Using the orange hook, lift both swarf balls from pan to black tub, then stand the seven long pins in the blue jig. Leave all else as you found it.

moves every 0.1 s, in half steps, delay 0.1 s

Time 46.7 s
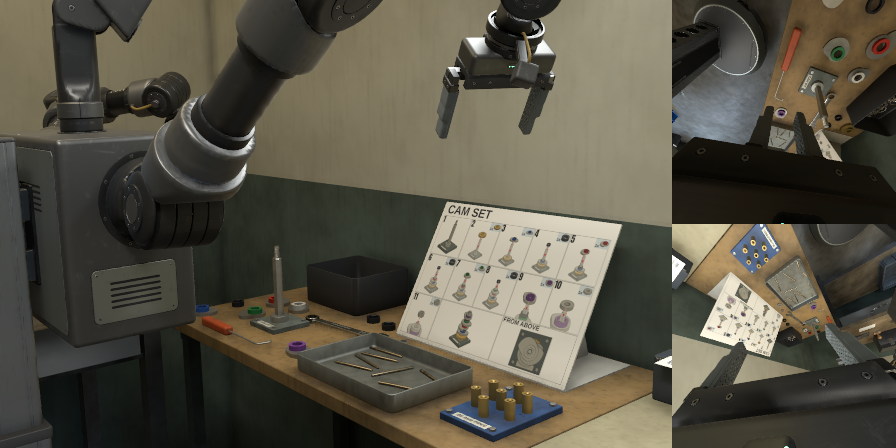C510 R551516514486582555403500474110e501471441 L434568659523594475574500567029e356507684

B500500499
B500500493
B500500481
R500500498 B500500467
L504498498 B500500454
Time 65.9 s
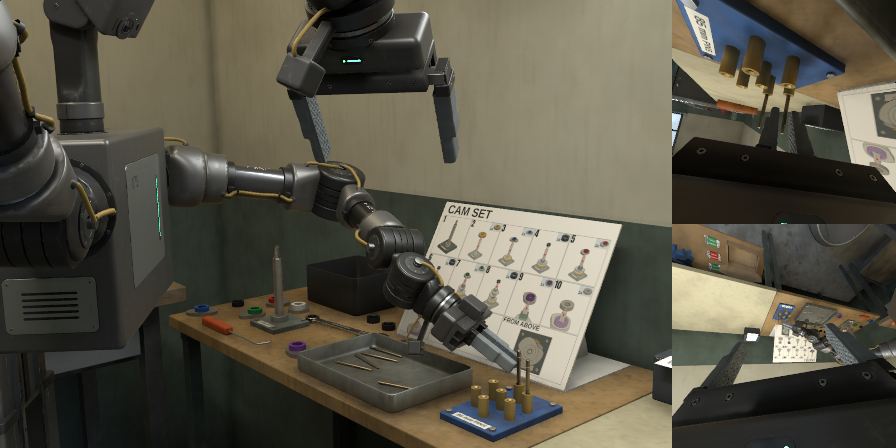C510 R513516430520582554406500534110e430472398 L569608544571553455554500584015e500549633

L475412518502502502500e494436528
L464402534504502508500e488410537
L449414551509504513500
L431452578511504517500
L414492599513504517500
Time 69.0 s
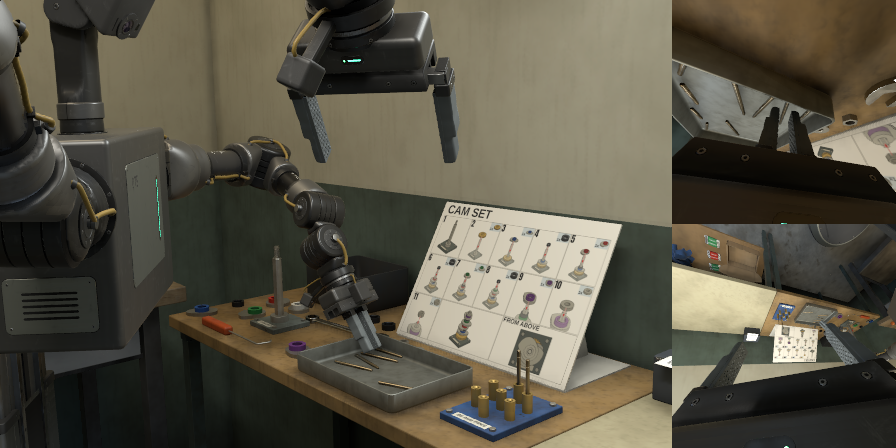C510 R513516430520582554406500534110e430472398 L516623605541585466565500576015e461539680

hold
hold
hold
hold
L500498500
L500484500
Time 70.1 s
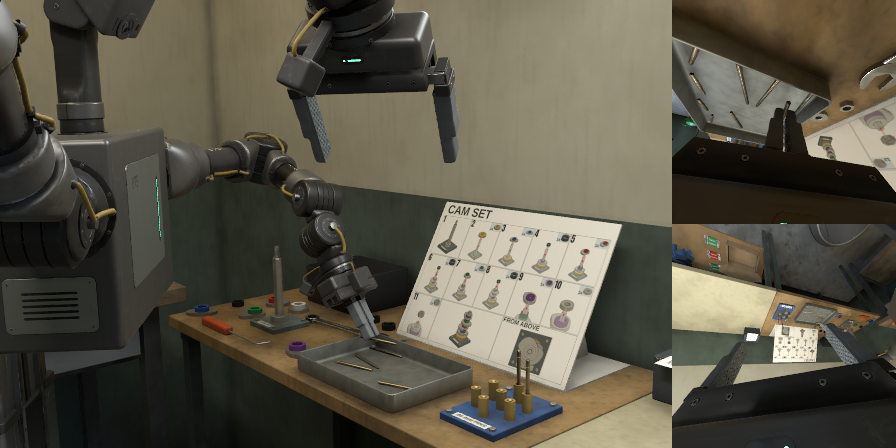C510 R513516430520582553406500534110e430472398 L516614605542584466566497575005e459535681

L546428431546564457500e579448447
L560450406549566455500
L566468394553564457500
L567474390555562457500
L567476390558562458500
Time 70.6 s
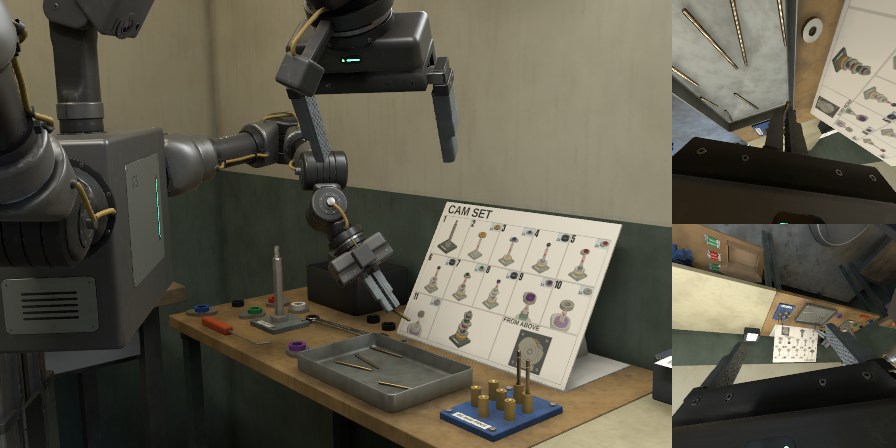C510 R513516430520582553406500534110e430472398 L527598588554579472584452526005e479524666

L566476392560560460500e596466358
L566474392564558462500e581460351
L568474392566556462500e567460346
L568476392568554464500e551466347
L566476392570552466500e537470348
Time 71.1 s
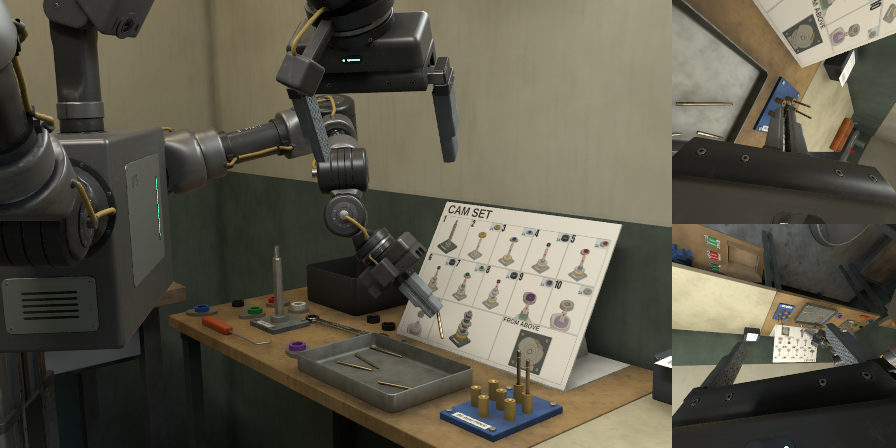C510 R513516430520582553406500534110e430471398 L543592561568571480558432455005e500515631

L566476392572552468500e523472350
L564480396574550467500e511478353
L562496402574546469500e503494356
L553520415573542474500e498512364
L537548446561534478500
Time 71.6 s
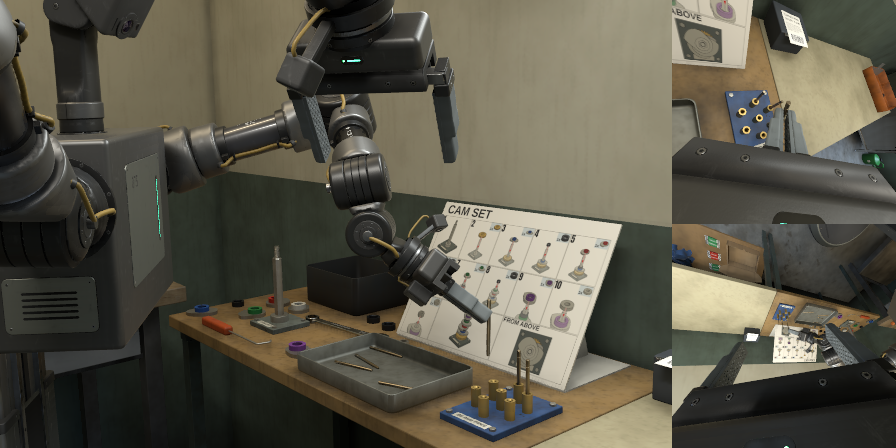C510 R513516430520582553406500534110e430472398 L558588535579560488511467406005e505510594

L519564477547524483500e502552442
L506560500525514490500e511560481
L500544508510504497500e508544502
L500524506e504524506
hold
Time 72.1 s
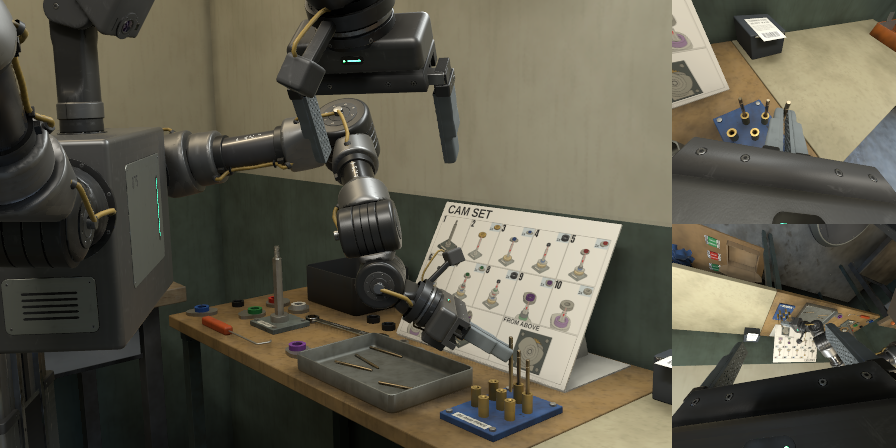C510 R513516430520582553406500534110e430472398 L563600527584553492490500400005e506520580

hold
hold
hold
L498502502
L498504502
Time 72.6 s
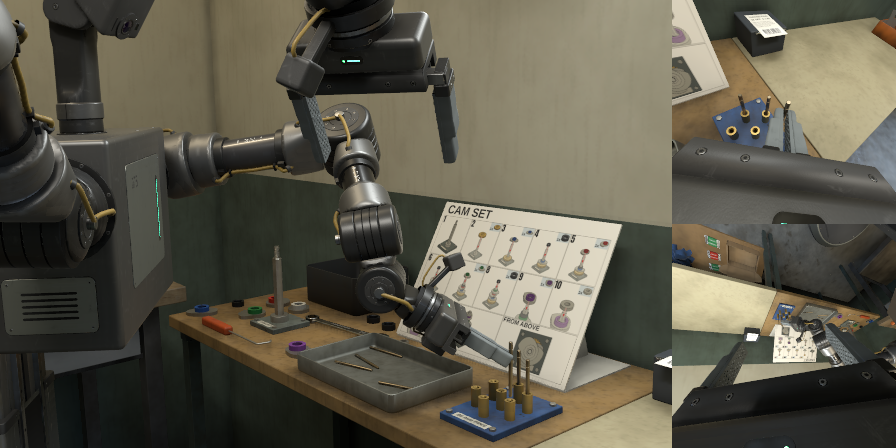C510 R513516430520582554406500534110e430472398 L563601527584553492491500400005e506522580

L498508502
L500510502
L500512500e502516506
L500512500e502516506
L498514500e502518506
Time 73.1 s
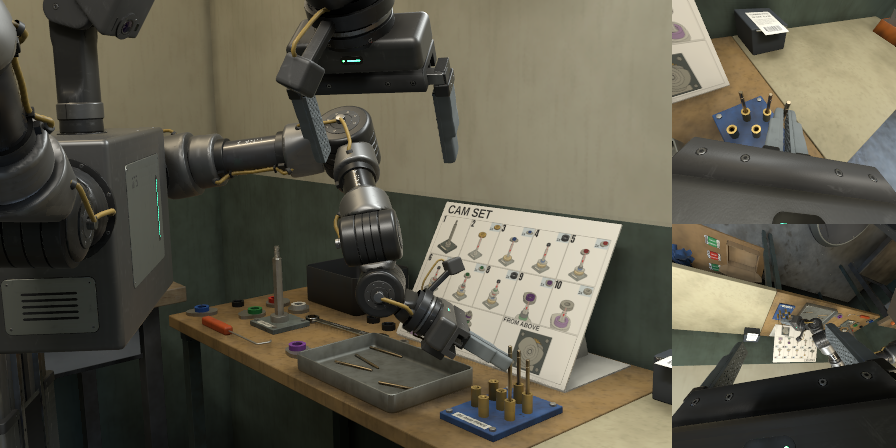C510 R513516430520582554406500534110e430472398 L563603527584553492491500400005e506523581

L500512502e504518506
L500512500
L500512500
L498512500
L498512500
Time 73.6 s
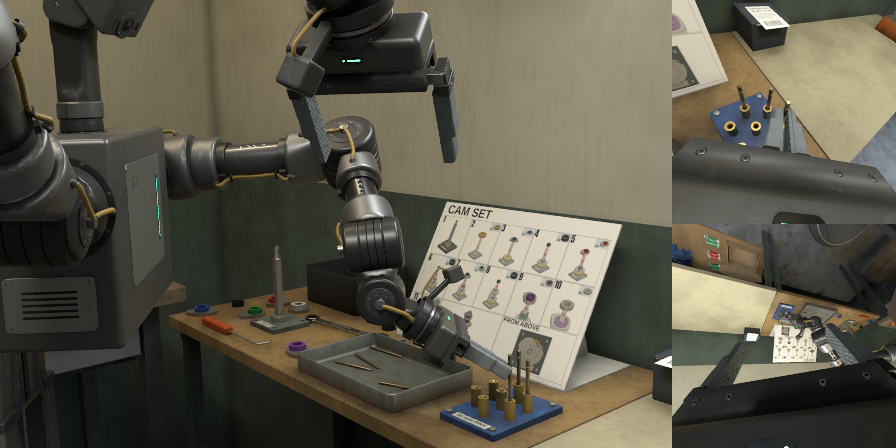C510 R513516430520582554406500534110e430472398 L563606527584553492491500400005e507527582

L500512500
L500512502
L500510502500500500510
hold
hold
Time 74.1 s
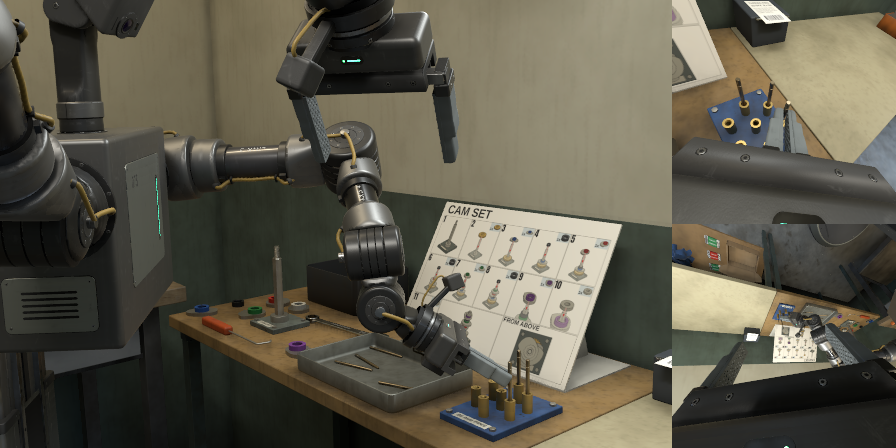C510 R513516430520582554406500534110e430472398 L563609527584553492491500400005e507529581

L500500500
hold
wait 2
L492488500
L484474501
L478448501
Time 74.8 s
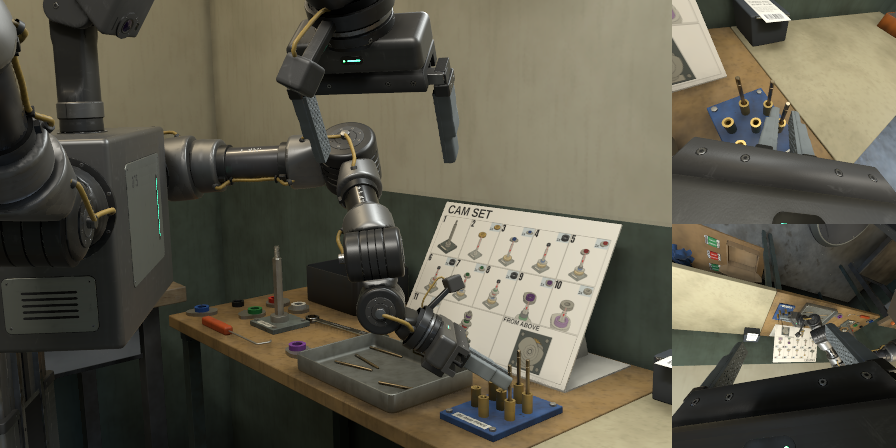C510 R513516430520582554406500534110e430472398 L562609527584553492491500400015e507529581

L472428504500502502500
L465414518505510510500
L456422537509516517500
L442454566509522523500
L427494585510524525500
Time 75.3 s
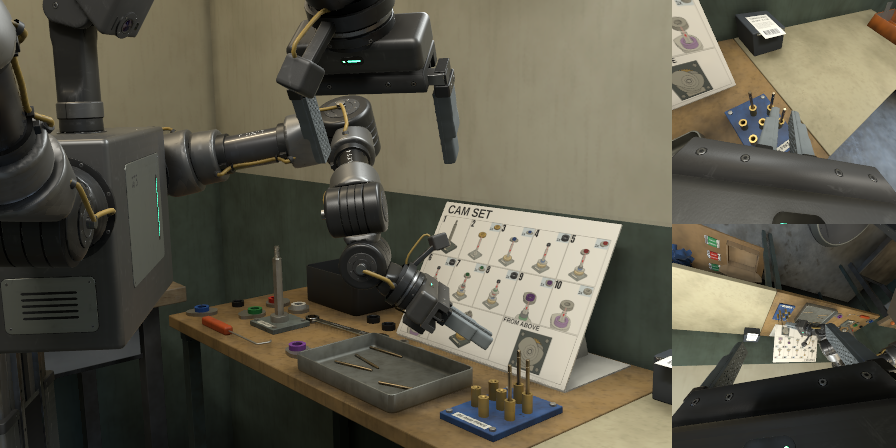C510 R513516430520582554406500534110e430472398 L555593531581558489485502401015e506516589

L418520597510526525500
L416528597510526525500
L414530597508526526500
L413532593508528526500
L419544587506528526500e456530635
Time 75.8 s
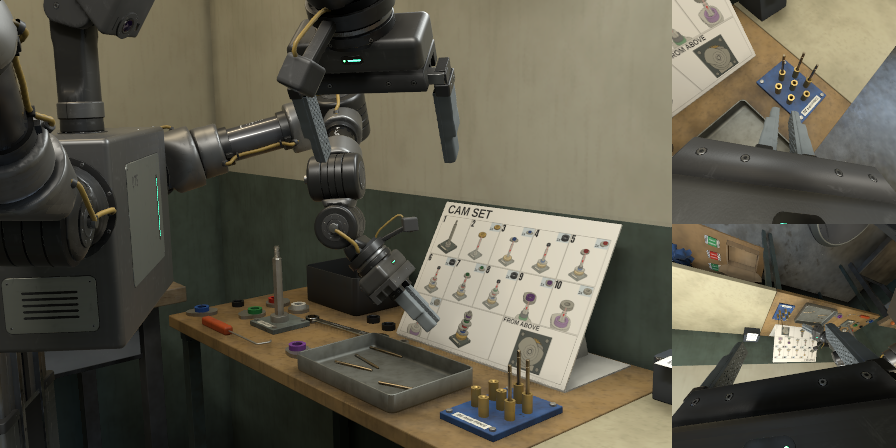C510 R513516430520582554406500534110e430472398 L536595553564574479464504407015e503512620

L430560576506528526500e455548621
L453576549503522520500e469560584
L479578521503516512500e487564543
L494564504e497554516
L498542500500502504500e502540506
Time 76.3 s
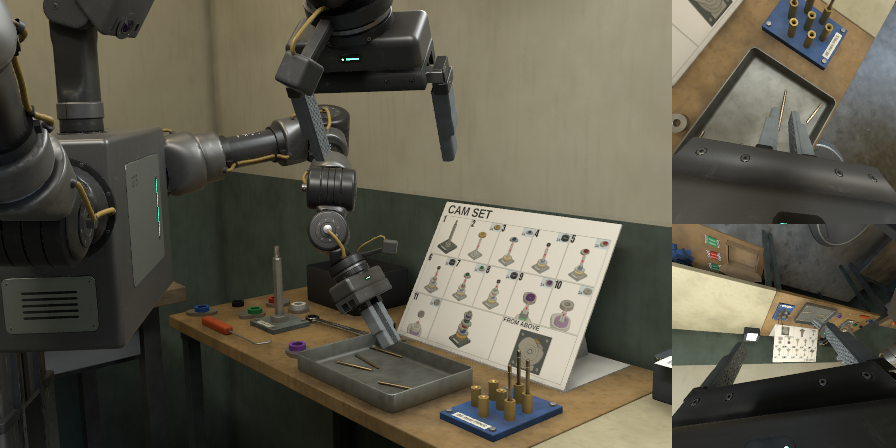C510 R513516431520582553406500534110e430472398 L522609568546584471446501416015e496523644

L498520500
L498506500
hold
hold
hold
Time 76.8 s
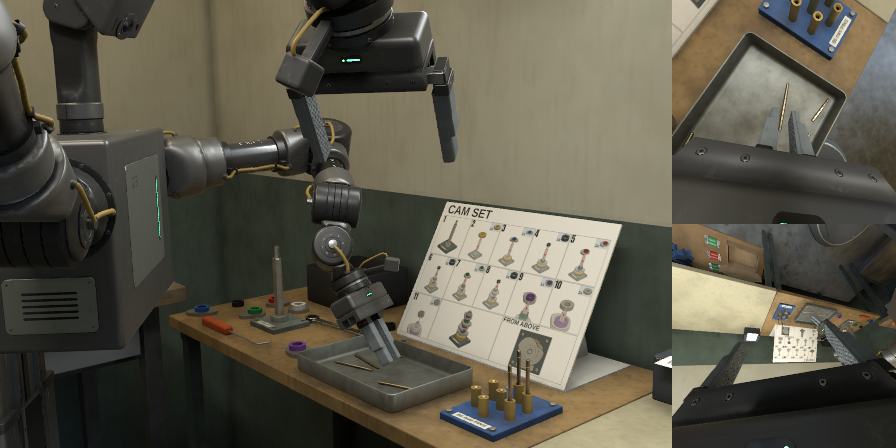C510 R513516430520582553406500534110e430472398 L522615568544585471445500416015e496528645

hold
L500500500
L502506500
L504516498
L506530496
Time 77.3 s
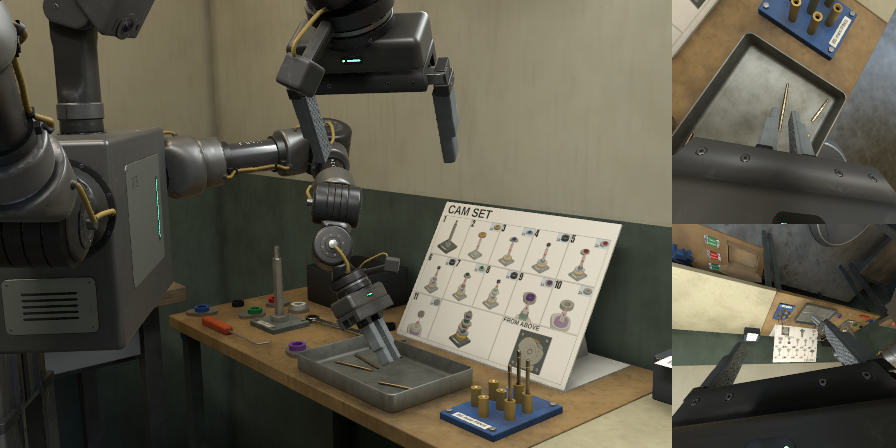C510 R513516430520582554406500534110e430472398 L522615568544585471445500417015e496529645

L506542496
L506542496
L502534498
L500520500500500498485
hold
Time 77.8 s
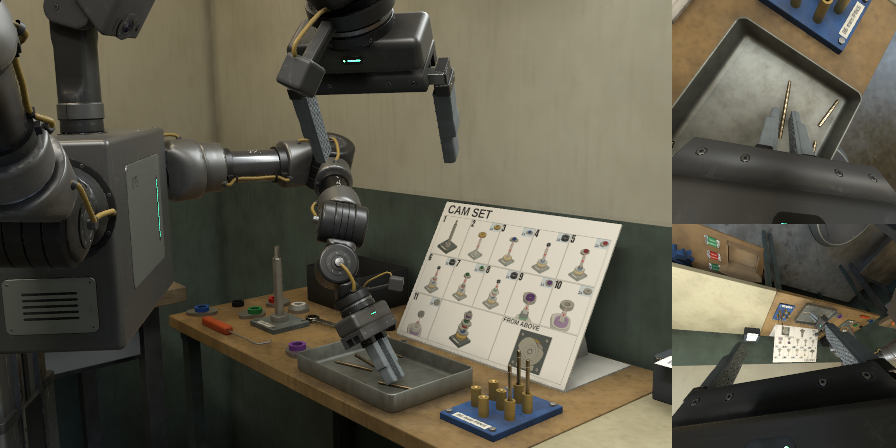C510 R513516430520582554406500534110e430472398 L524624567544585471445500417015e496537644

L500502500500500500500
hold
hold
hold
L500492500
L500476500
